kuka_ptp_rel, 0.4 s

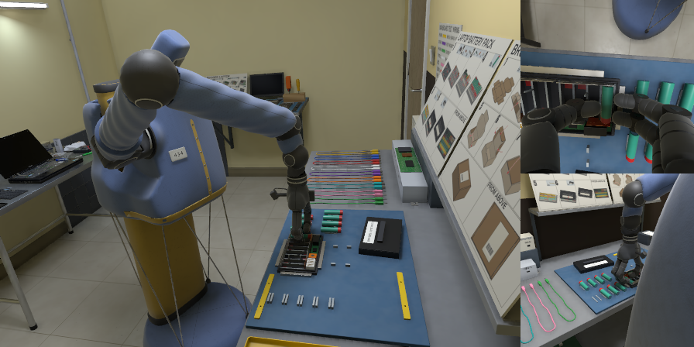R joints 119 19 -120 116 -61 16 70, 650 -14 830, 0 -1 -100, -41 91 -1, 17, tips 0 -21 159, 15 19 160, -15 19 160. Torso joints 526. Base. Camera 1243 -868 1454, -61 71 -36, 78 62 -10

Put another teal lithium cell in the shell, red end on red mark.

PTP_REL {A1 1.82, A2 -0.73, A3 0.87, A4 0.31, A5 -0.57, A6 1.54, A7 1.62}
GRIP(17.5)
SET_torso({t1 1.0})
